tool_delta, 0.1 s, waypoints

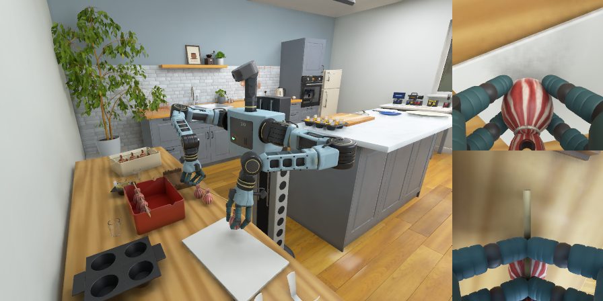R -167 490 934, 2 100 -2, 70 0 71, 0, tips 19 -6 109, 19 6 109, -19 6 109, -19 -6 109. L 21 480 640, -24 97 -8, 31 -1 -95, 24, tips 19 19 130, 19 -21 130, -19 -21 131, -19 20 131. Base. Camera 540, -1 32 95, 100 2 0

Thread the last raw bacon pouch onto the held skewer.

R500500500499501500500t500509493i500486488m500486487r500513489 L505491493508500528486t500493498i500511496m500512496r500488496 B501500500
